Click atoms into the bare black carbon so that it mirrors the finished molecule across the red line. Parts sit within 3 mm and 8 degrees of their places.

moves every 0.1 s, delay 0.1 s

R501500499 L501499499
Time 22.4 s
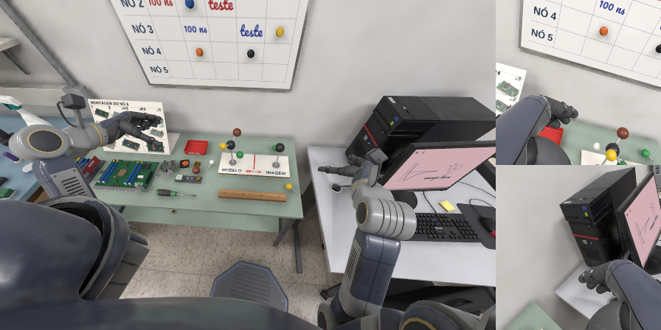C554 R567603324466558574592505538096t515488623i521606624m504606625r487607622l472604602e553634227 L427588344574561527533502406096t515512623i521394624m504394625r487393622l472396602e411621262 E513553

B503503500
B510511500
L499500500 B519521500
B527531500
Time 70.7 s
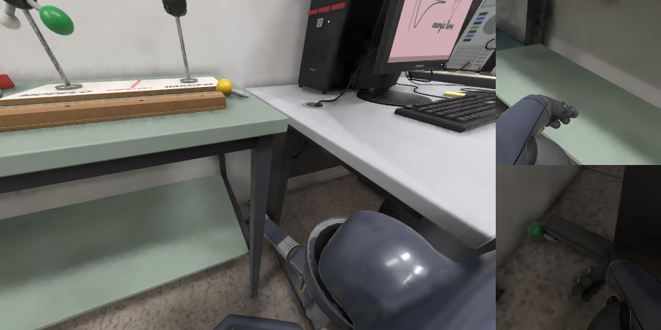C536 R496700386434571524570546555053t515513624i524581625m506581626r490540566l478539559e550634293 L363595241525561575594501467096t515512623i521394624m504394625r487393622l472396602e416629178 E461535

R492499497500498500500 B506502488
R494499497500498500500 B505501491
R496500498 B503501494
hold
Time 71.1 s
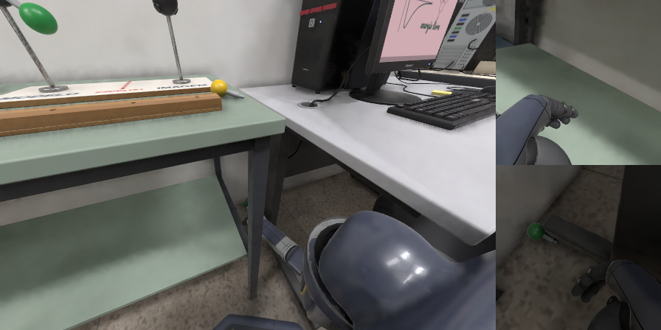C536 R491700385433571521567546558053t515513624i524581625m506581626r490540566l478539559e549634294 L363595241525561575594501467096t515512623i521394624m504394625r487393622l472396602e417629177 E461535

hold
R500499500
hold
hold
hold
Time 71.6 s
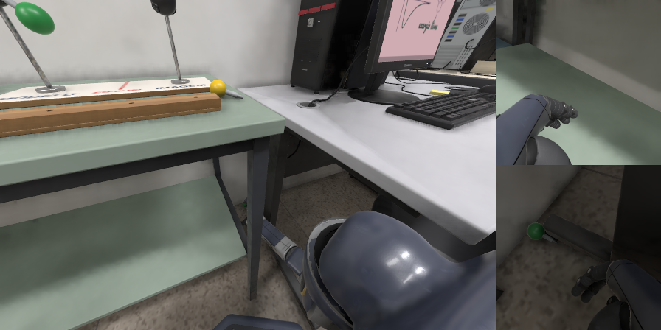C536 R491700384433571521567546558053t515513624i524581625m506581626r490540566l478539559e549634294 L363595241525561575594501467096t515512623i521394624m504394625r487393622l472396602e417629177 E461535

B506498500
B519494500
B533490500
B540489500
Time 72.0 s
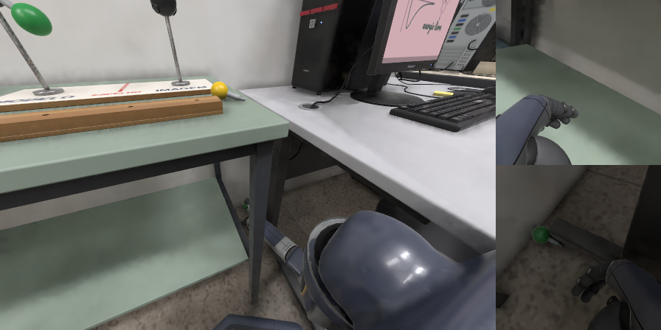C536 R490699385433571521567546559053t515513624i524581625m506581626r490540566l478539559e549634293 L363595241525561575595502467096t515512623i521394624m504394625r487393622l472396602e417629176 E461535

B536490500
B523493500
hold
hold
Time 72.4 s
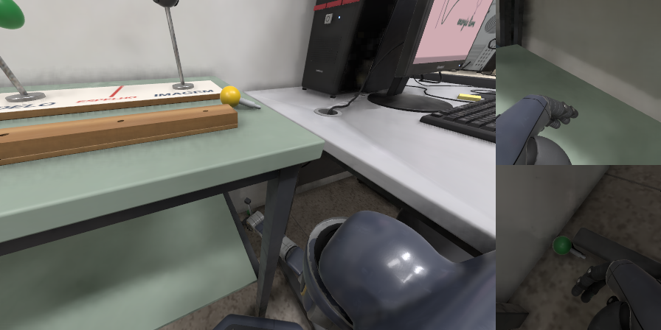C536 R491700384433571521567546558053t515513624i524581625m506581626r490540566l478539559e549634293 L363595241525561575594501467096t515512623i521394624m504394625r487393622l472396602e417629176 E461535

hold
hold
hold
hold
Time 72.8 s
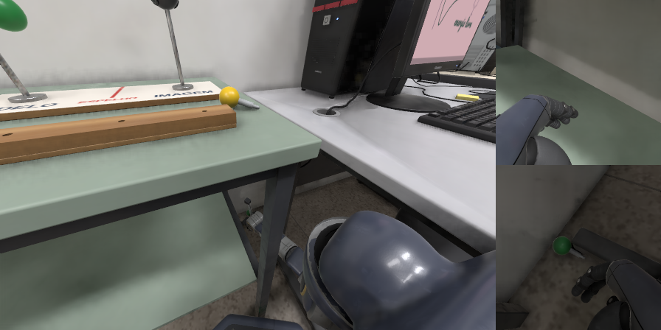C536 R491700384433571521567546558053t515513624i524581625m506581626r490540566l478539559e549634294 L363595241525561575594502467096t515512623i521394624m504394625r487393622l472396602e417629177 E461535

hold
R500501503503499498500t500493500i500506500m500506500
R499502506506497496500t500485500i500515500m500514500
R498503507507495495500t500479500i500522500m500522500
R498504509508494494500t500481499i500518499m500519500
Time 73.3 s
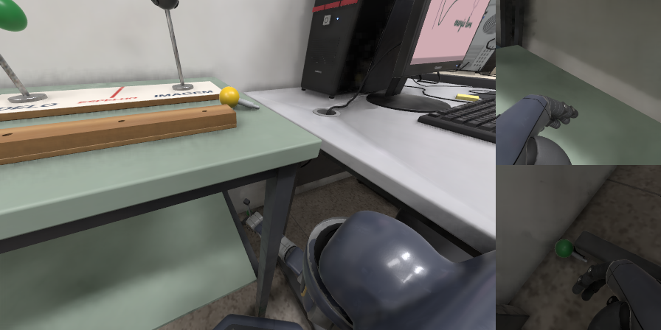C536 R490700386435572522567541562066t515507624i524587626m506587626r490540566l478539559e548634294 L363595241525561575594501467096t515512623i521394624m504394625r487393622l472396602e417629177 E461535

R499504511509494493500
R499504512509494492500
R500504512508494492500
R501504513507494492500i500501500
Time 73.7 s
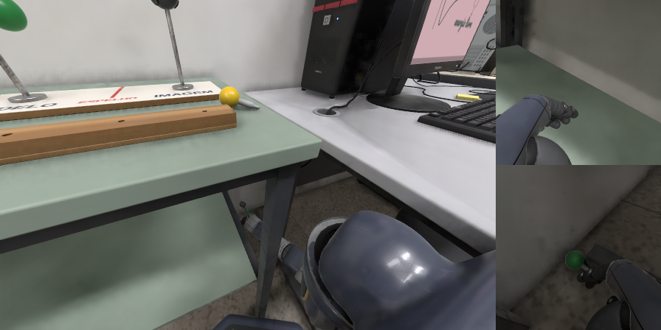C536 R490702390439575526565528571096t515489623i524605625m506606626r490540566l478539559e547633297 L363595241525561575594501467096t515512623i521394624m504394625r487393622l472396602e417629177 E461535

R503503515506494491500
R504502516505494490500
R505502517503493490500
R507502518500493490500
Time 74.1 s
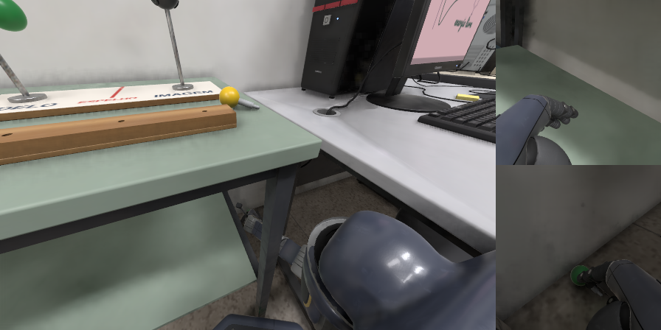C536 R491704397449581528559510580096t515488623i524604625m506606626r490540566l478539559e544631303 L363595241525561575594501467096t515512623i521394624m504394625r487393622l472396602e417629177 E461535

R509500519498495490500e495483527
R511498519495496490500e494482527
R510497516494497492500e492485521
R506497510495498494500e493489515
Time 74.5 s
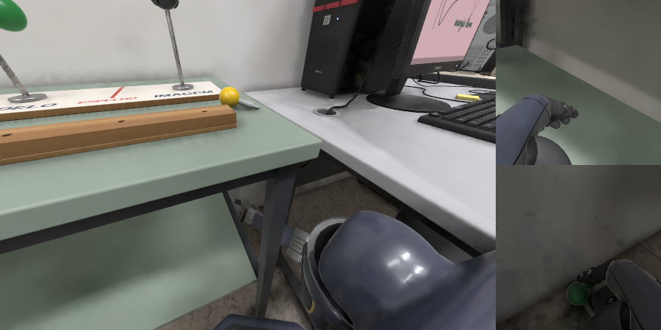C536 R496705405460589521553504585096t515488623i524604625m506606626r490540566l478539559e542624314 L363595241525561575594502467096t515512623i521394624m504394625r487393622l472396602e417629177 E461535

R503498505e496493508
hold
hold
hold
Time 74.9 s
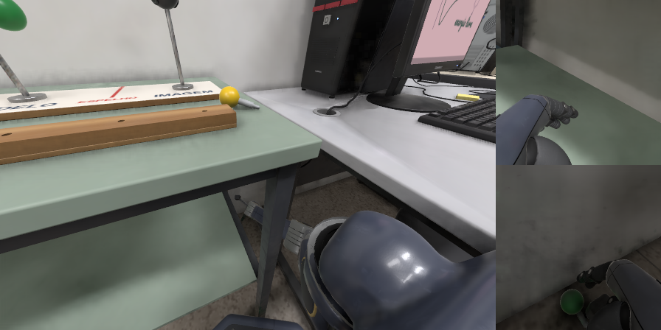C536 R497705408464592516551505586096t515488623i524604625m506606626r490540566l478539559e540621318 L363595241525561575594502467096t515512623i521394624m504394625r487393622l472396602e417629177 E461535

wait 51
R501504500
R502509500
R503510500
R503510500
